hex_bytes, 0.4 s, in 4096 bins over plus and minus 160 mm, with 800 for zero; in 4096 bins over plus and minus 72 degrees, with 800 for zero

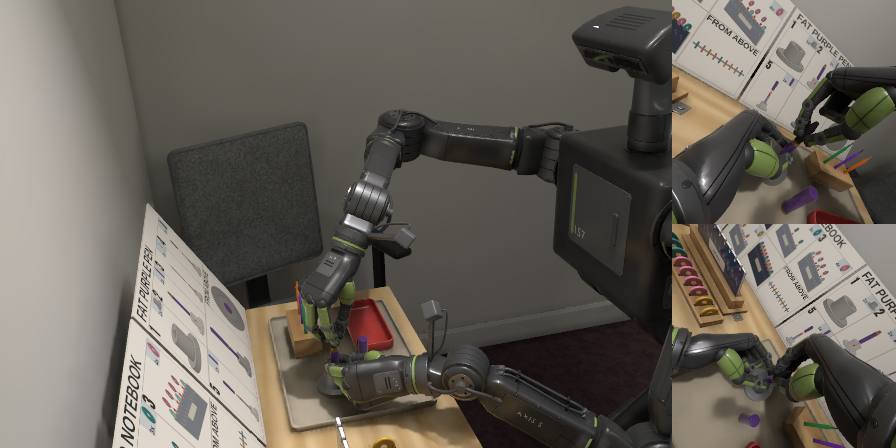R -46 616 943, 0 100 0, -73 0 -68, 1, tips 15 38 124, 25 54 125, 5 55 125, -9 40 59, -21 40 53. L -44 666 940, -53 28 80, 84 1 55, 0, tips 15 -40 123, 16 -61 125, 7 -45 63, -10 -43 56, -22 -42 51. Base. Camera 723, -3 41 91, 100 7 0

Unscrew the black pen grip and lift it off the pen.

7FB8008007FE80373AFFF7EB76683781184A81280184881C801806801800800800800800800800800800FE8800800800800800800800800800800800800800800800800800800
